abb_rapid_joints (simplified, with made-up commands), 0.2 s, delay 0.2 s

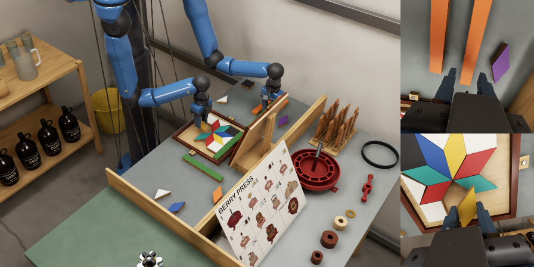R joints -38 -3 116 0 -113 39, 337 -19 70, 0 -1 -100, -3 -100 1, 36. L joints 7 15 91 0 -106 84, 524 269 58, 0 0 -100, 100 1 0, 43. Torso joints 744. Base. Camera 1226 -1112 1349, -46 56 -69, 77 64 0
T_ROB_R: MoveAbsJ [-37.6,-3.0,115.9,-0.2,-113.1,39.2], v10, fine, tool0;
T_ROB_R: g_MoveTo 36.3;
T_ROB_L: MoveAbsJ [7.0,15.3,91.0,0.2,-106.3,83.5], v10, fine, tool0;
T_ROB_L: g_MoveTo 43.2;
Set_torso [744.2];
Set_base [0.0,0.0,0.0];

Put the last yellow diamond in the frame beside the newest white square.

T_ROB_R: MoveAbsJ [-41.7,0.4,111.2,-0.2,-111.3,41.2], v100, fine, tool0;
T_ROB_R: g_MoveTo 1.2;
T_ROB_L: MoveAbsJ [9.7,15.9,89.5,-0.1,-105.2,80.8], v60, fine, tool0;
Set_base [0.1,0.0,0.0];
